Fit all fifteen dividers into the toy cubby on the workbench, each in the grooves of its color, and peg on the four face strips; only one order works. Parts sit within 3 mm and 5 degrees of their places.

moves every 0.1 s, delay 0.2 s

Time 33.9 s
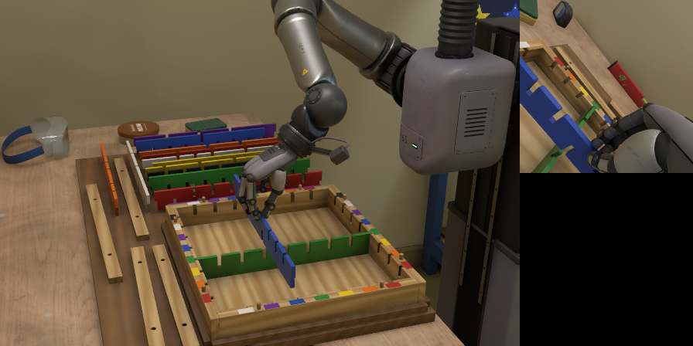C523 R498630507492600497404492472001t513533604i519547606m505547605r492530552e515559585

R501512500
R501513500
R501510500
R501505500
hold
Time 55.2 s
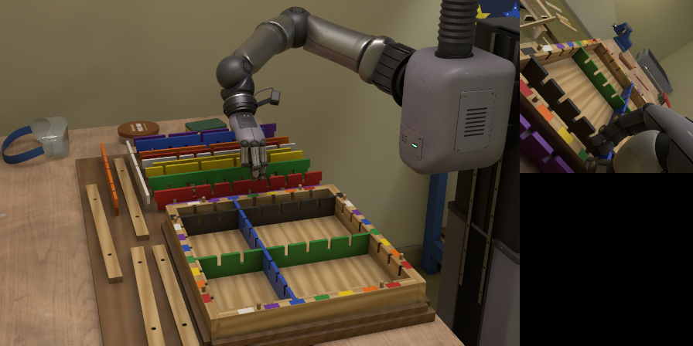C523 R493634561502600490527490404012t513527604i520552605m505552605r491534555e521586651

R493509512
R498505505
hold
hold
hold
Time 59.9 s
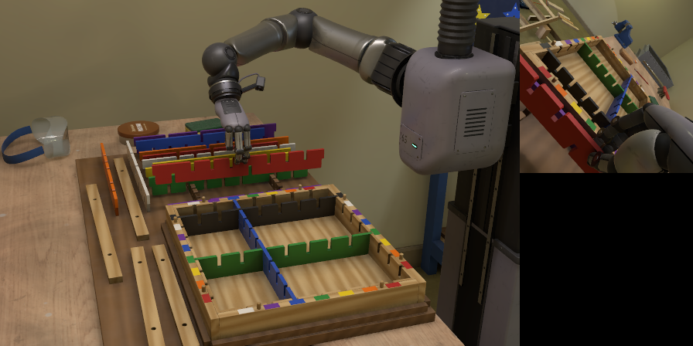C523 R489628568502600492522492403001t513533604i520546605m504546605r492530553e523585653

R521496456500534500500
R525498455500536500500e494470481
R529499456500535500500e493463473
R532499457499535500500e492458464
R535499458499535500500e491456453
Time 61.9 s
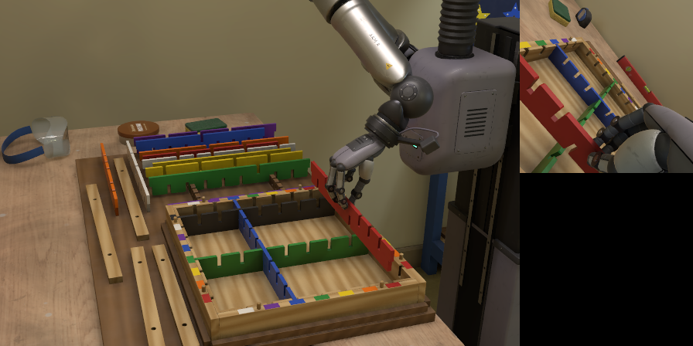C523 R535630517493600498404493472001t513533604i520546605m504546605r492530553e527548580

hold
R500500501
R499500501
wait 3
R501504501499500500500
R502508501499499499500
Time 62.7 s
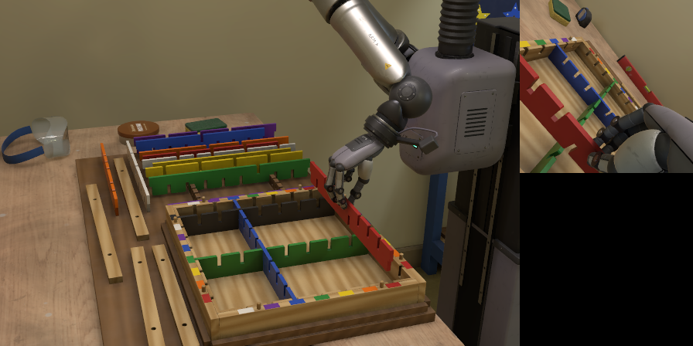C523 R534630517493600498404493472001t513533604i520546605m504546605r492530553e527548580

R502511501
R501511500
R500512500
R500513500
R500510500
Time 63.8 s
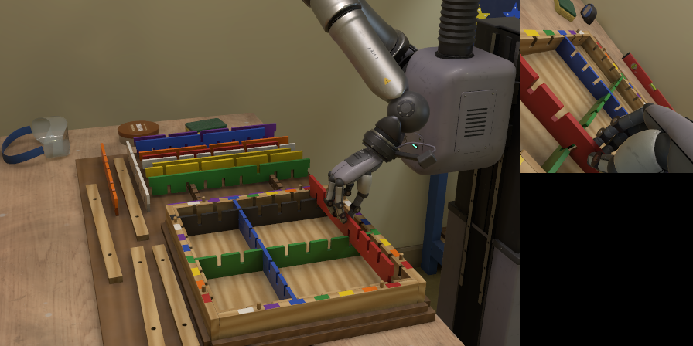C523 R535637518494600497405493471001t513533604i520546605m504546605r492530553e526550577

R502508500
R501507500
R499505499500500501500
R498503498
R498503498
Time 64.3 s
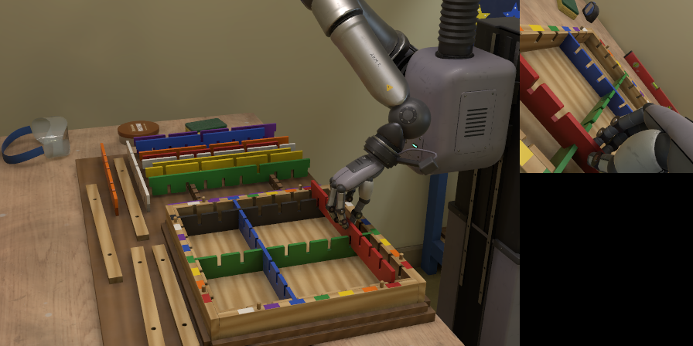C523 R535640518494600497405493471001t513533604i520546605m504546605r492530553e526551574

R498503499
R498503500
R498503501501500500500
R499503501
R501501501e498502499
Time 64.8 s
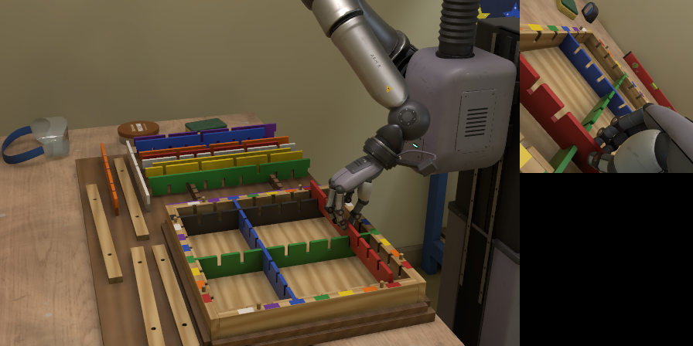C523 R534641518493600497405492471001t513533604i520547605m504547605r492530553e526551574

R502500501e498502499
hold
hold
R500498500499500499500
R499497499498500499500
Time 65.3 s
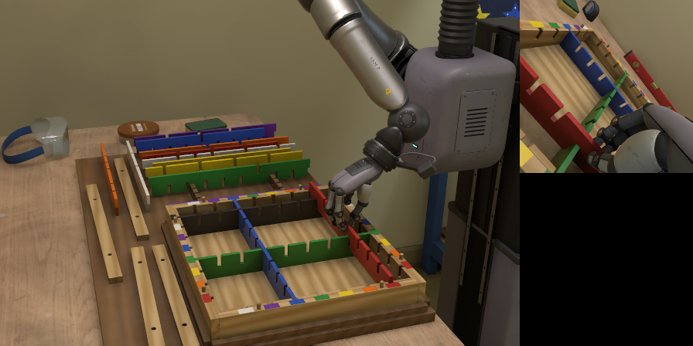C523 R535641518493600498405493471001t513533604i520547605m504547605r492530553e526552574

R499498498
R500500497
R501501497501500500500
R503501498
R503500499
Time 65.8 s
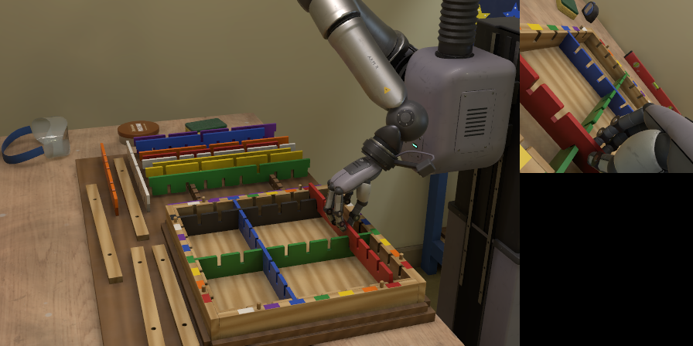C523 R534641518494600496405493471001t512533604i520547605m504547605r492530553e525552574

R503500500
R501500501499500500500
R499500502
hold
hold
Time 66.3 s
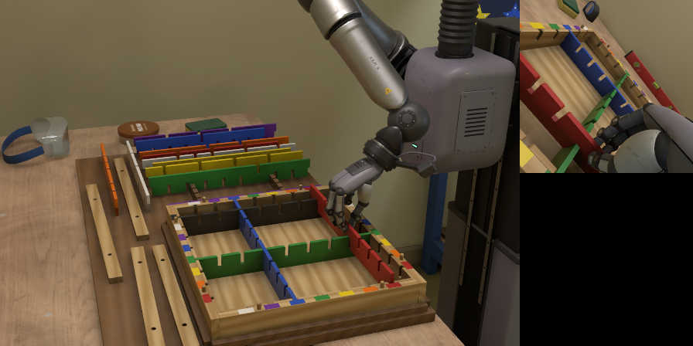C523 R535641518494600496405493471001t513533604i520547605m504547605r492530553e526552574

hold
R500500500
R500502499501500501500
R501504499502500501500
R501505499
R501506499
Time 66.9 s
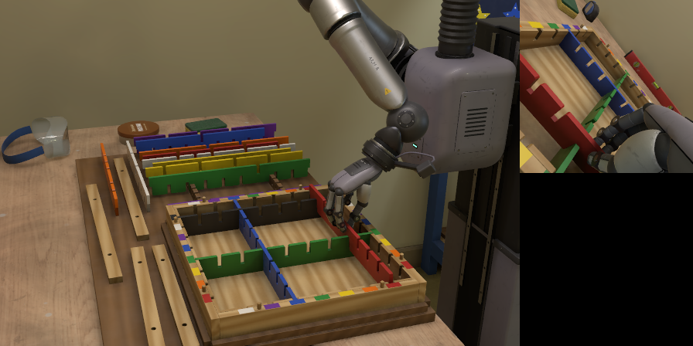C523 R535642518493600497405493471001t513533604i520547605m504547605r492530553e526552573

R501506499
R500506500
R500505500
R500504500
hold
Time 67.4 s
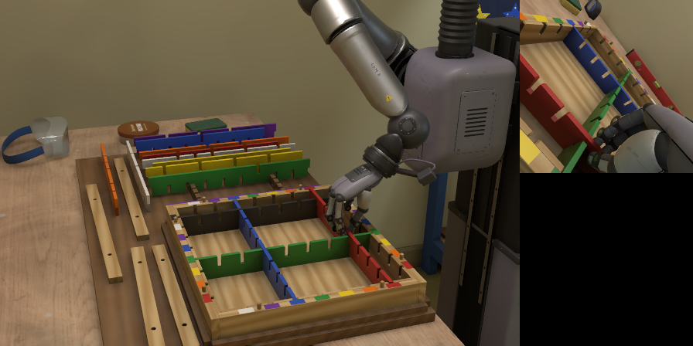C523 R535644518493600498405493471001t513533604i520547605m504547605r492530553e526553571

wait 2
Rt501509497i499495498m500496498
Rt500499500i500499500m500499500
Rt500499500i500502500m500501500
Rt500498500i500503500m500503500
Rt500498500i500503500m500503500
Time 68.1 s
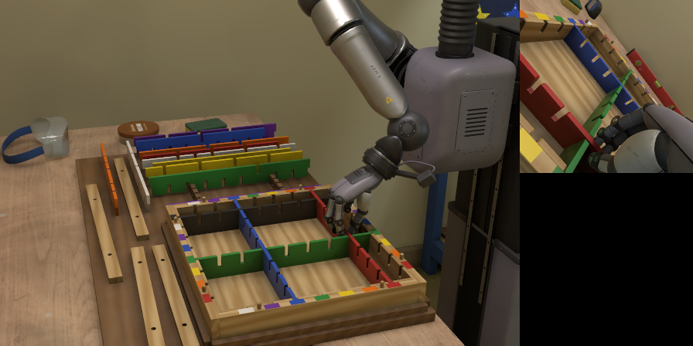C523 R535645518493600498405493471003t512532604i520547605m504547605r492530553e526553571

hold
Rt500498500m500502500r500501501
Ri500501500r500502502
Rt500498500m501501500r500503502
Ri500501500
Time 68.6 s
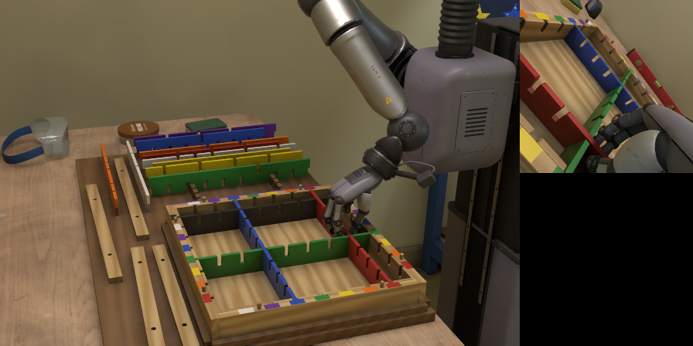C523 R535645518493600498405493471009t512529604i520550605m504551605r492530554e526553571

R500493500r500502501
R500481500
R491472506e495488527
R475470515e489488542
R457476525e483492555
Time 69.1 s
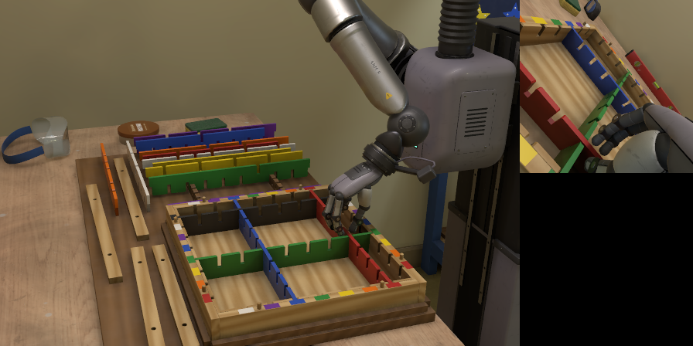C523 R534640518493600498405493471011t512527604i520551605m505551605r492533555e526551575

R443486533e481497562
R436495537e481503564
R433499539e484508564
R433500539e488511562
R433500539e493514559
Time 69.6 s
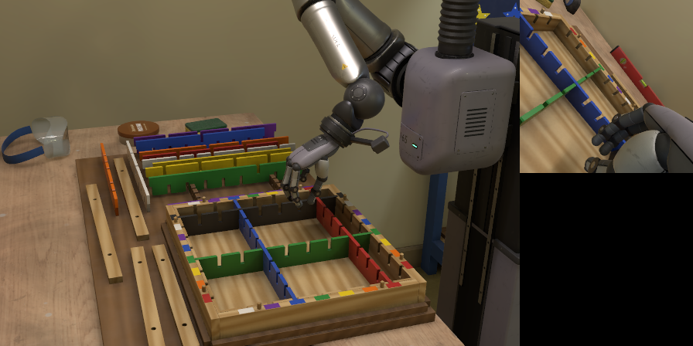C523 R511634531493600498405493471011t512527604i520551605m505551605r492533555e519550600

R433500539e496515555
R433499539500501501500e499517549
R433499539
R433500539
R432500539
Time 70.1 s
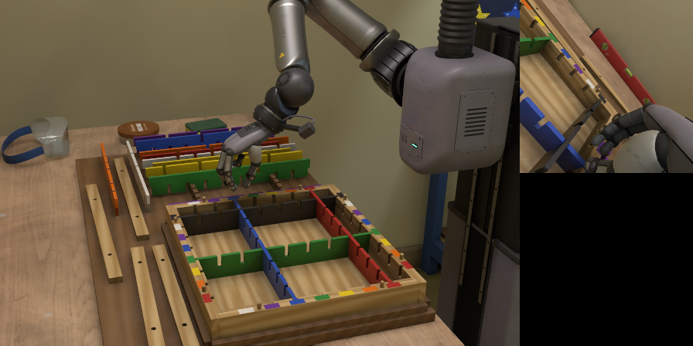C523 R483634548493600497404493471011t512527604i520551605m505551605r492533555e517557623

R432500538
R433499538
R433499538e495516511
R433499539e492518506
R433499539e489520501
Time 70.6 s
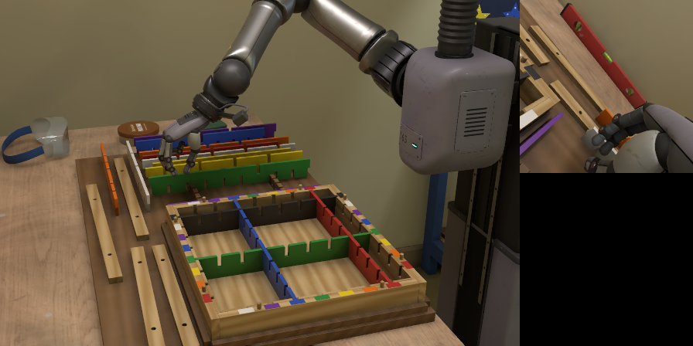C523 R454634565493600497404493472011t512527604i520551605m505551605r492533555e517563632

R434500538500501501500e487522497
R436501536e484525492
R446506531e484526490
R461513522e486524490
R478514513
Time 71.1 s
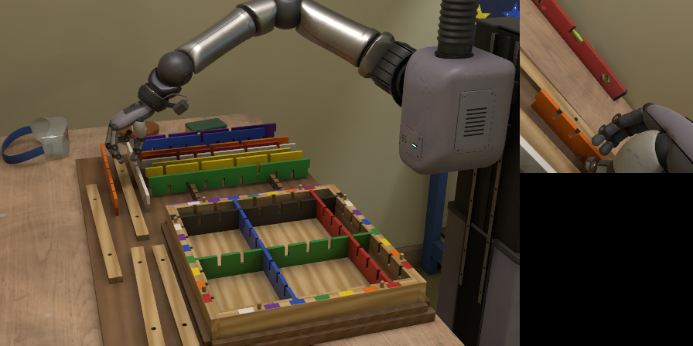C523 R426635582493600497404493473011t512527604i520551605m505551605r492533555e511573631

R490509506
hold
hold
R501499499
hold
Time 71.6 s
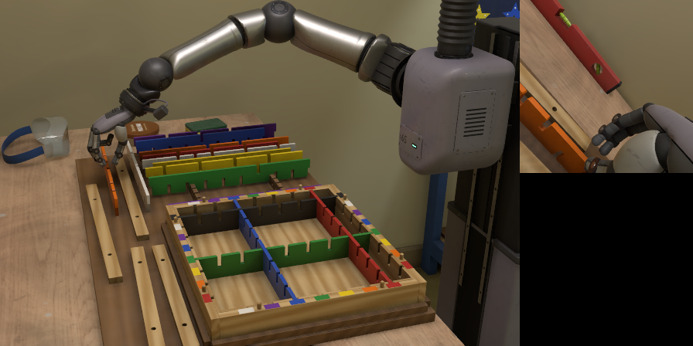C523 R420639585493600497404492472011t512527604i520551605m505551605r492533555e509577629

hold
hold
R502498499
R502498498
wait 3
R501507500
R500515500
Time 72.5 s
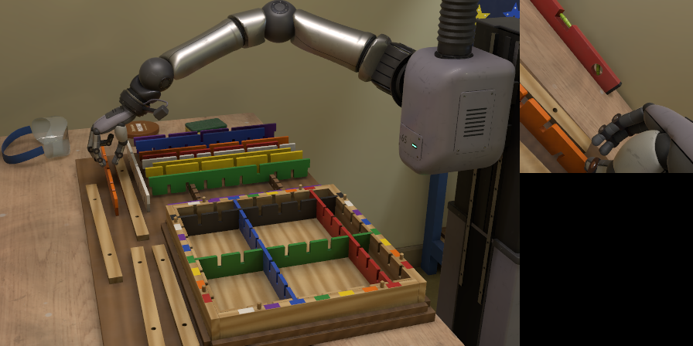C523 R421639585493600497404492473011t512527604i520551605m505551605r492533555e509577629

R500519500
R500517500
R501511499
hold
hold
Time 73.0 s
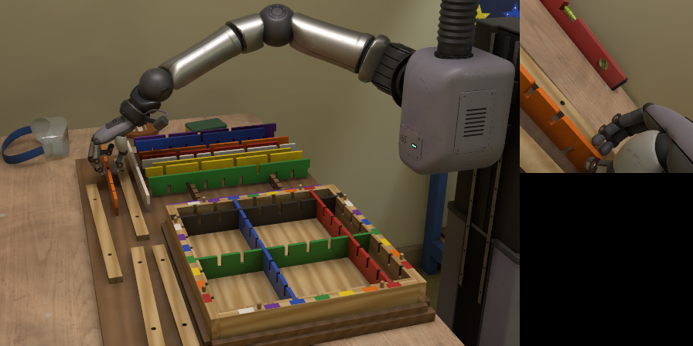C523 R420646585493600497404492472011t512527604i520551605m505551605r492533555e508579628

R501499500
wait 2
Rt500504500i500496500m500495500
hold
Rt500504500i500495500m500495500
Rt500504500i500495500m500495500
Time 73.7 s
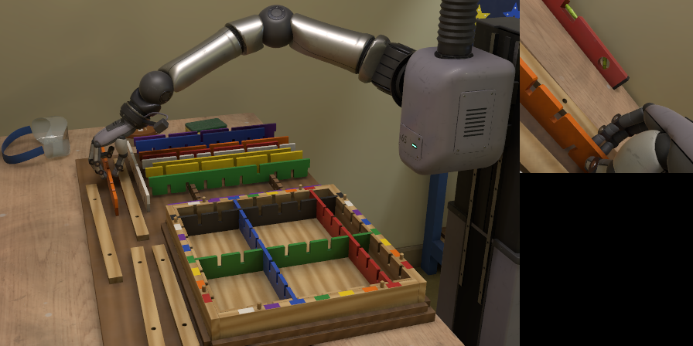C523 R420646585493600497404492472006t512530604i520549605m505548605r492533555e508580628

Rt500499500i500495500m500500499
Rt501501499i500499499m500499499
Rt501510497i499497498m500496498r500501499
Rt502518494i498494497m499492497r500500498
Rt502521492i498492497m499490496r500500497
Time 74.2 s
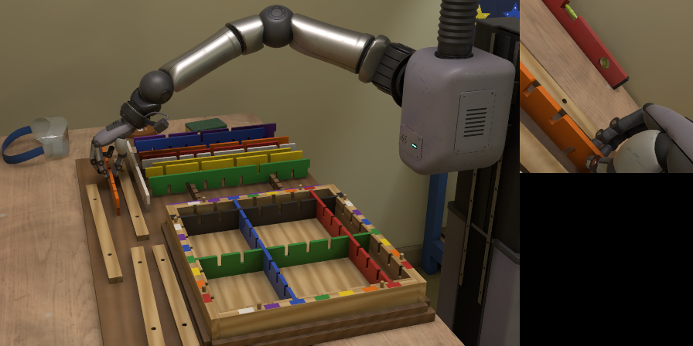C523 R420646585493600497404492473003t513530604i520546605m505546605r492534555e508580628

Rt502519492i498491496m499490495
Rr500500498
Rm499490494r500500498
Rr500500498
hold
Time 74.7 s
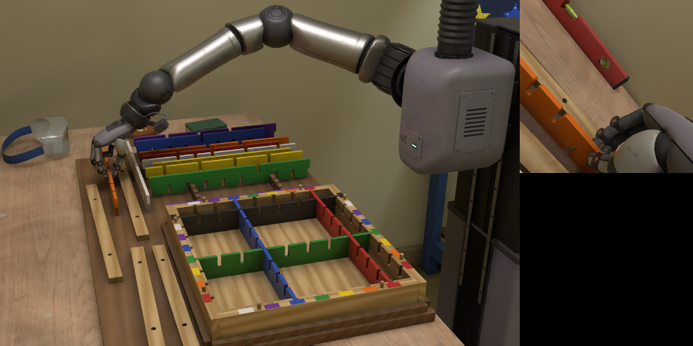C523 R420646585493600497404492473001t512532604i520545605m505545605r492534552e508580628

Rr500500498
hold
Rr500498501
hold
hold
Rr500498501
Rr500498501
Rr500498502
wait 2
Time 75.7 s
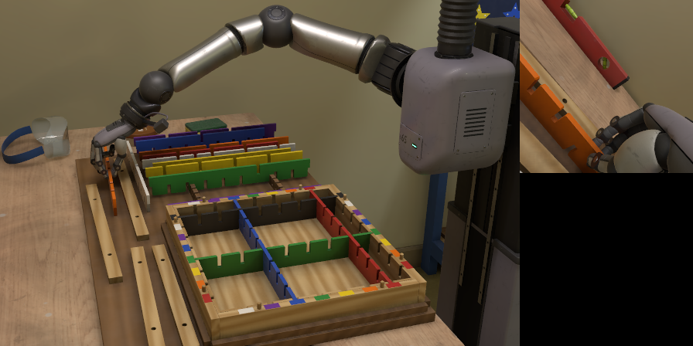C523 R420646585493600497404492473001t512532604i520545605m504545605r492529553e508580628

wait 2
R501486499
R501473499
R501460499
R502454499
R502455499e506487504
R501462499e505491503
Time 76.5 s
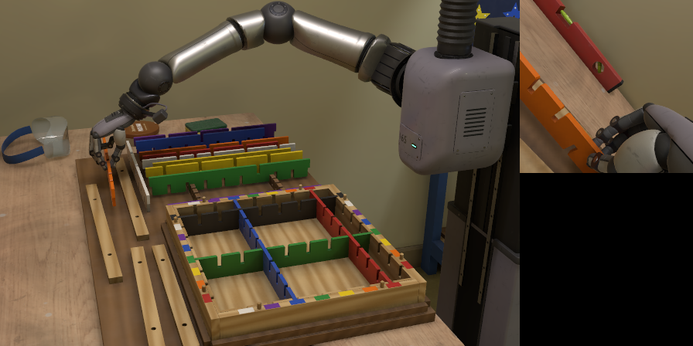C523 R420637585493600497404492473001t512532604i520545605m504545605r492529553e509575629

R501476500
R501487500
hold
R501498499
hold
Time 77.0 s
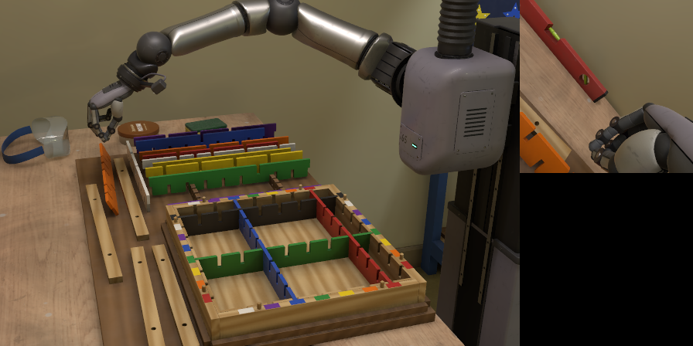C523 R420626585493600497404492472000t513539602i520543604m504540602r492529553e511573629

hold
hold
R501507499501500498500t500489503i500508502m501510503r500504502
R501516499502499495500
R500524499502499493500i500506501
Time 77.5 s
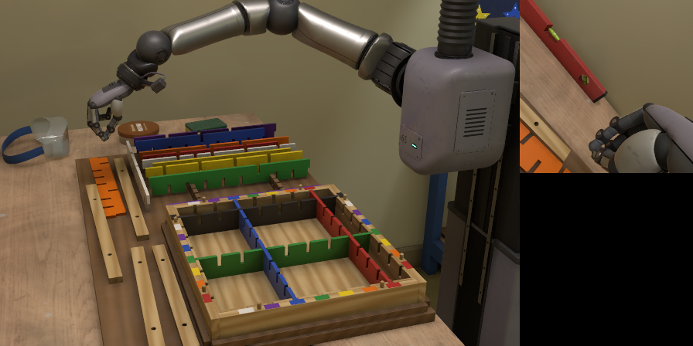C523 R420626585493600498404493473000t513538602i520544604m504542603r492530553e510573629

R500527499503499492500
R500529500503499491500r500501501
R501529499503499491500t500499500
R501529499503499491500
R501528499503499492500
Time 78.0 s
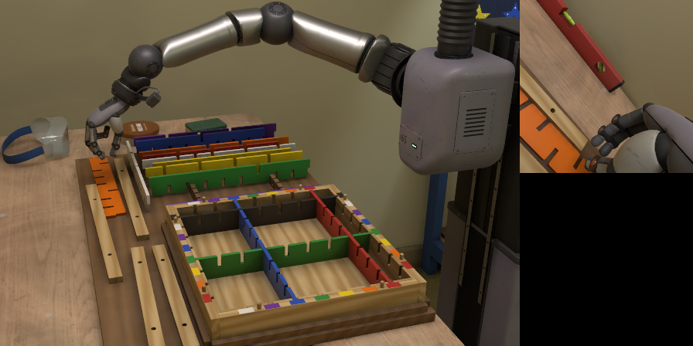C523 R420637586505600501404505471009t513529604i520550605m505550605r492534556e506579624

R500526499503499492500
R500522499502499493500
R501515499
R501507499501500498500
hold
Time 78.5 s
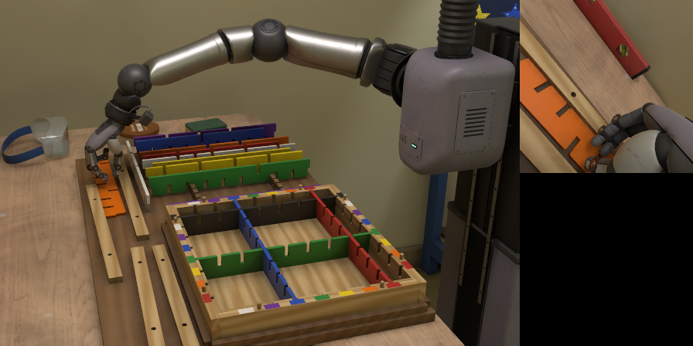C523 R420648585516599505406517470010t513528604i520550605m505550605r492534556e503586618

hold
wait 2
R501501499
R502503499
R502505500
R501505500
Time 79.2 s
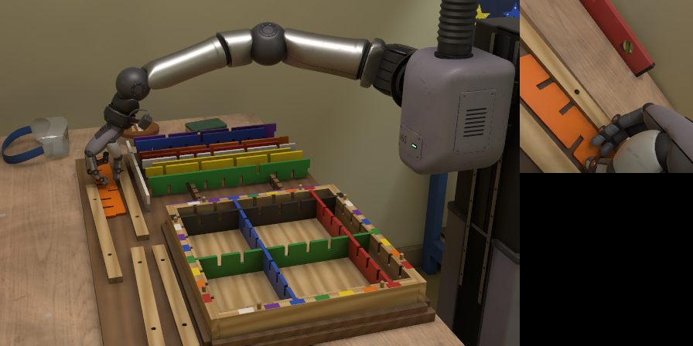C523 R420649585517598505406518470010t513528604i520550605m505550605r492534556e503587617

R501505500
R501505499
R501506499
R501499500i500502501m501501500
hold
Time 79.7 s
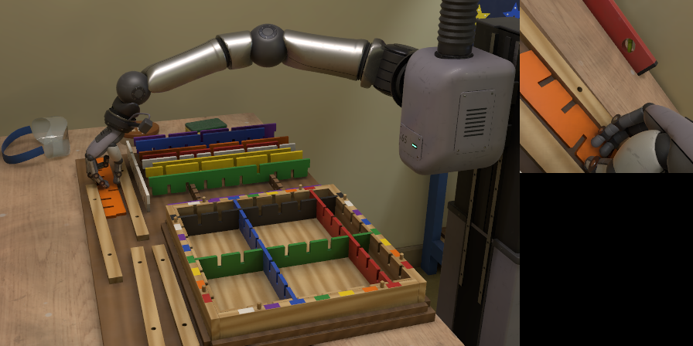C523 R420651585516599505406517470009t513528604i520549605m505550605r492534556e503588617

Ri500503501
hold
Ri501503501
R501499499i501503501
R500499500
R495500501
R490501504i500503500
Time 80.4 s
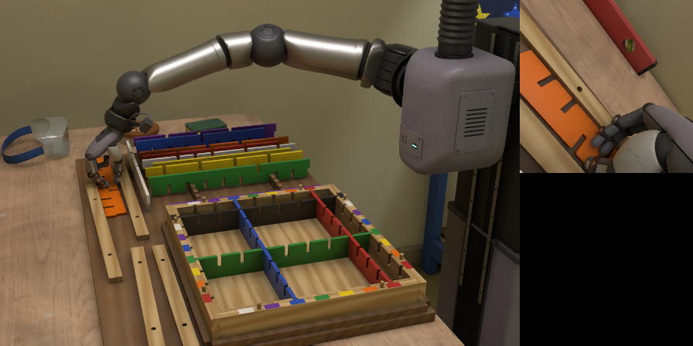C523 R420651586517598505406517470010t513528604i520550605m506551605r492534556e503587617

R486501505
R487502506
hold
R496501502
hold
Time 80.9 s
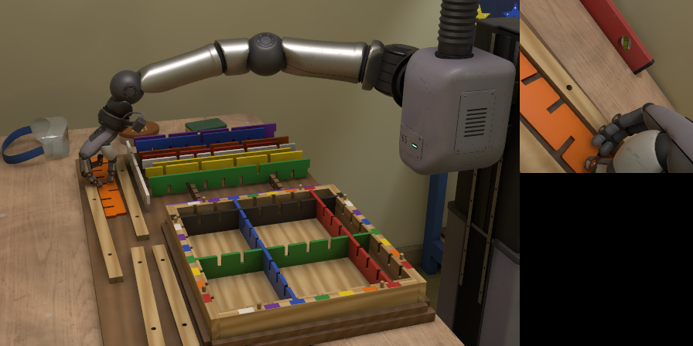C523 R416651587517598505406517470009t513528604i520550605m506550605r492534556e501593611

Ri501503502m499501501
hold
R501499499i501504502
R501493499
R501485499
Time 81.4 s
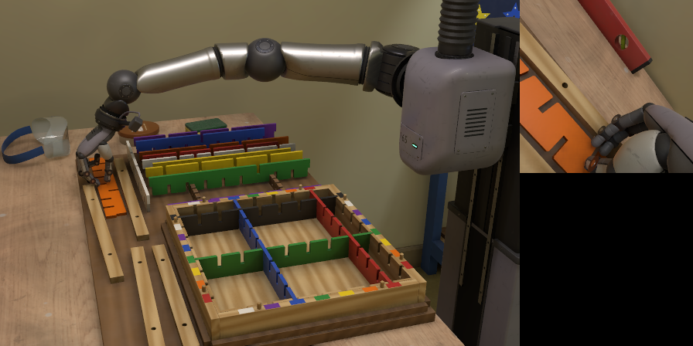C523 R415651588516599505406517470009t513528604i520550605m505551606r492534556e501593610

R501476499i500502500
R502469499i499498499
R502468500m501499499
R501469500i500498499
R501478499
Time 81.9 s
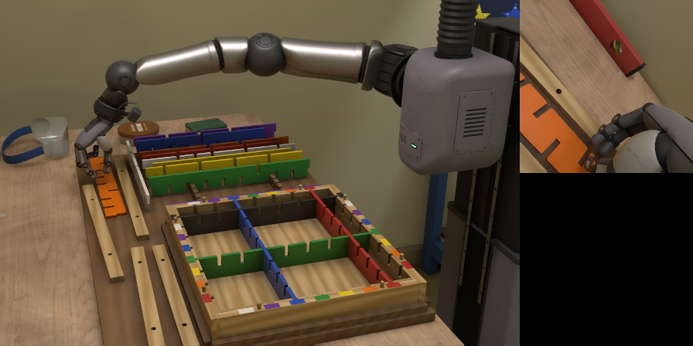C523 R415643588517598505406517470011t513528604i520552606m505551606r492534556e501588611

R501487499
hold
hold
hold
R503502496499500504500
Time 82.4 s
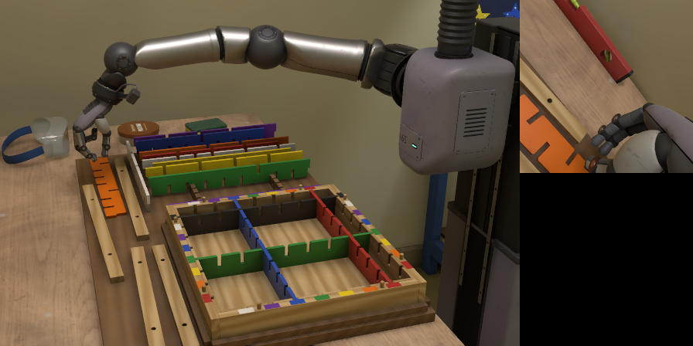C523 R415637588517598505406518470010t513528604i520551605m506550605r492534556e502586610

R505505493497500509500
R509509490496499515500
R511512487494499518500
R512514485493499520500e512483530
R512515484493499519500e510484518
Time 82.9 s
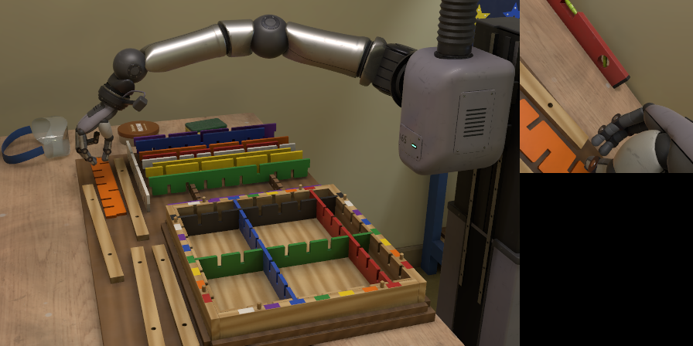C523 R416639585502600502405503470010t513528604i520551605m506550605r492534556e505581620

R511517486494499516500e507486507
R509519489495499511500
R507519493
R504517496
R503511498499500501500
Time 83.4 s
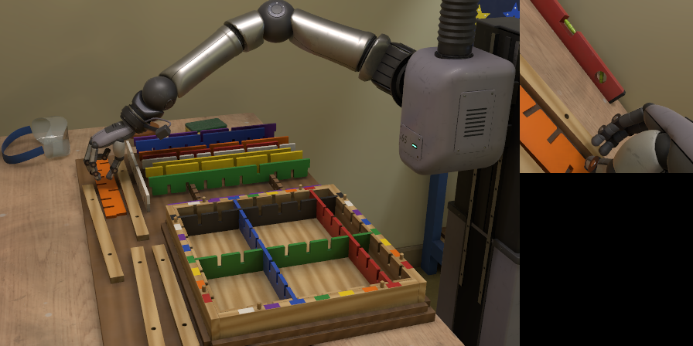C523 R419647580481598494407480469010t513528604i520551605m506550605r492534556e507576623

hold
hold
R501499500
hold
hold
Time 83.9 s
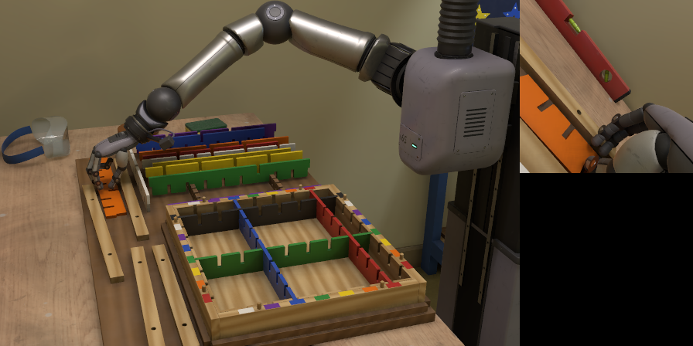C523 R419650580480598493407479469010t513528604i520551605m506550605r492534556e507576622

R501500500
R501502499
R501503499
R501504499
R501504499
R501499499
hold
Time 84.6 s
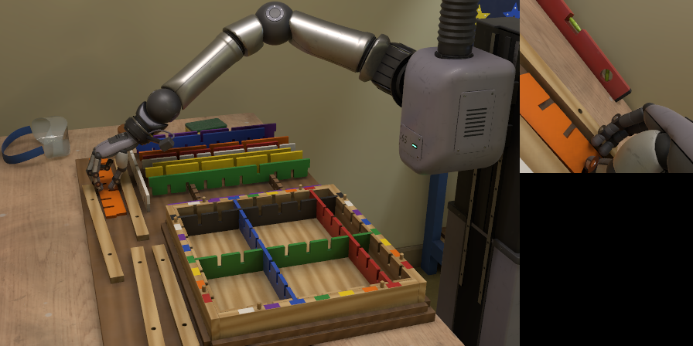C523 R419651580480598493407479469009t512529604i520551605m506550605r492534556e506577622

hold
Rt500498500
hold
hold
R499499500t501499501
R496499501
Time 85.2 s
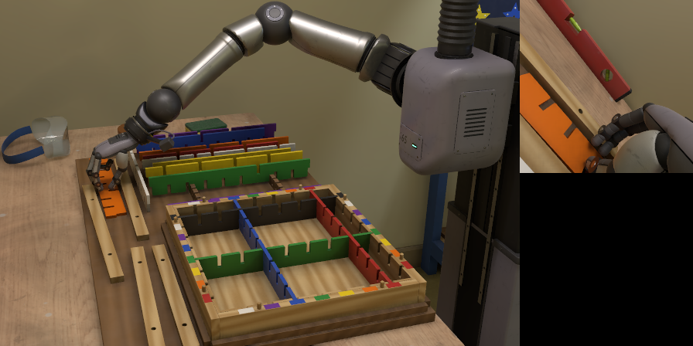C523 R419651580480598494407479469010t512528604i520551605m506550605r492534556e506577622

R493500501
R490500502
R489499501t499500500
R489499502
R491499502
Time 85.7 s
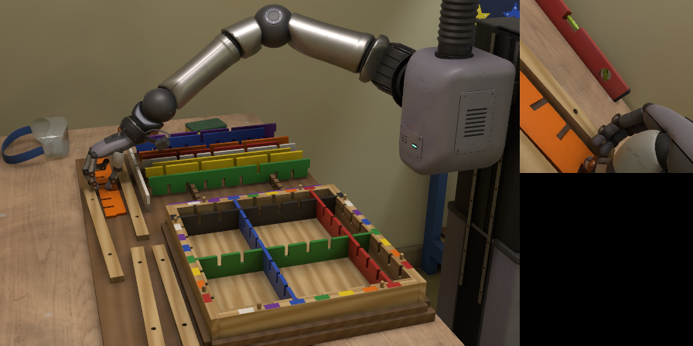C523 R416650580480598494407479469011t513527605i520551605m506550605r492534556e505579621

hold
Rt499501499
hold
hold
hold
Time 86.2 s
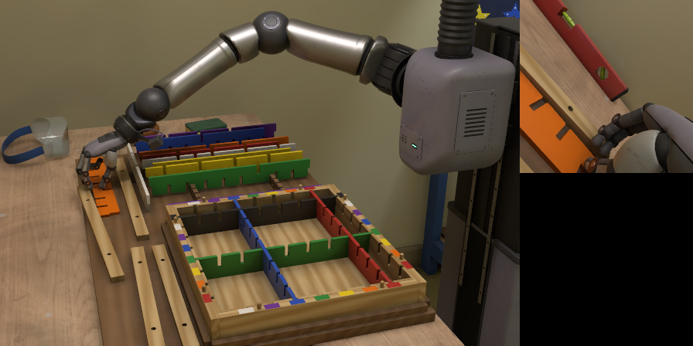C523 R414650581480598493407479469010t512528604i520551605m506550605r492534556e505581621

R501492500
R500485501t501500500
R499480505502499497500
R498481510503498493500
R496484517504497489500
R495488520504497487500
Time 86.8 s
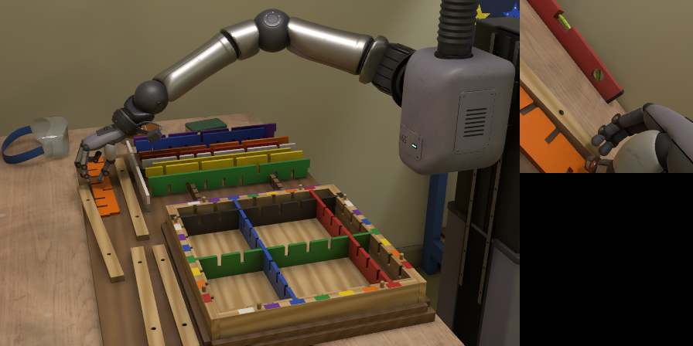C523 R413645583483598495407483468010t513528604i520551605m506550605r492534556e505581623

R496491519504497488500
R498493514504497491500
R499495508503498494500
hold
hold
